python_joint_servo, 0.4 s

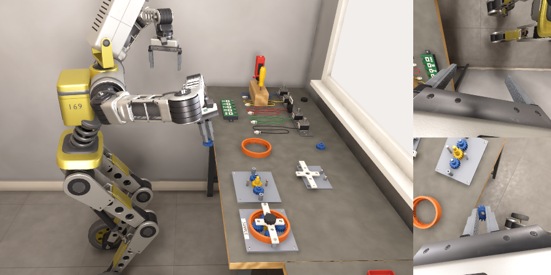R joints 110 43 -105 122 -94 100 -40, 393 -218 118, 18 -37 -91, -90 -43 0, 17. L joints 132 48 -92 121 -50 100 -36, 290 159 272, 1 1 -100, -92 39 0, 110. Torso joints 321. Base. Camera 99 -1278 773, 23 83 -51, 97 -24 4
right.servo_j([1.914, 0.756, -1.834, 2.129, -1.640, 1.751, -0.693])
right.gripper.move(0.017)
left.servo_j([2.307, 0.833, -1.599, 2.120, -0.881, 1.745, -0.631])
left.gripper.move(0.110)
torso.move(0.321)
base.move(0.000, 0.000, 0.000)

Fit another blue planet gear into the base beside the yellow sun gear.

right.servo_j([1.912, 0.750, -1.833, 2.123, -1.638, 1.751, -0.693])
right.gripper.move(0.000)
left.servo_j([2.305, 0.833, -1.600, 2.117, -0.882, 1.746, -0.633])
base.move(0.019, 0.000, -0.047)
